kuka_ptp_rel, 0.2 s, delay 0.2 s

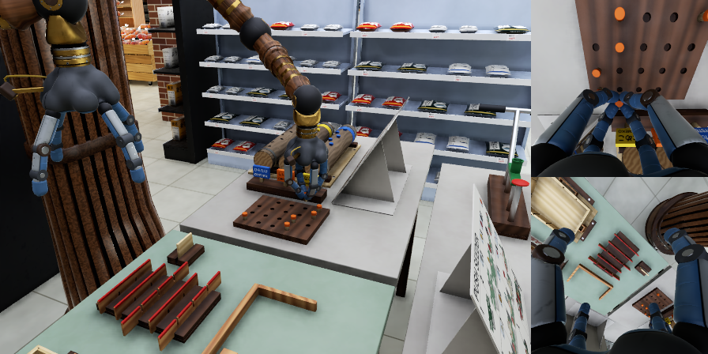R joints 92 60 -102 125 59 -97 -55, 474 -423 339, 0 0 -100, 0 100 0, 195, tips 0 -110 179, 109 0 179, 0 109 179, -109 0 179. L joints 35 43 -93 71 45 -74 91, 662 136 70, 1 0 -100, -68 -73 -1, 10, tips 0 14 179, 14 0 179, 0 -16 179, -15 0 179. Torso joints 643. Base. Camera 1100 -882 621, -45 79 -41, 87 48 -2

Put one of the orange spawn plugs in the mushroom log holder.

R: PTP_REL {A1 0.02, A2 -0.02, A3 -0.05, A4 -0.11, A5 -0.04, A6 0.08, A7 -0.09}
L: PTP_REL {A1 7.62, A2 0.67, A3 -3.16, A4 6.60, A5 -0.23, A6 -2.42, A7 -0.73}
L: GRIP(0.0)
